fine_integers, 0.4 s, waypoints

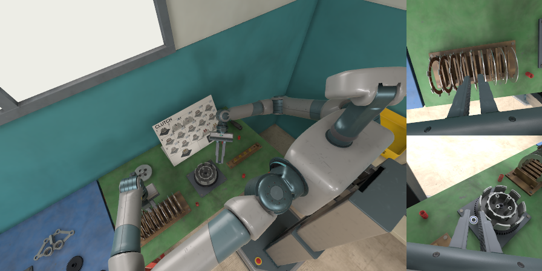R 421 148 112, -51 50 -70, 71 71 -1, 18. L 392 575 170, 0 0 -100, -1 -100 0, 16. Base. Camera -1 473 1065, 53 -30 -80, -57 -82 -8
42136,14768,11206,-9188,-21982,-3714,1829,39214,57527,17019,-31407,150,-75,1596,0,0,0

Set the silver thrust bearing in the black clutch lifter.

42568,24340,11049,-9195,-22024,-3831,19,39204,57500,17038,-31442,84,-75,1596,20,-7,-8
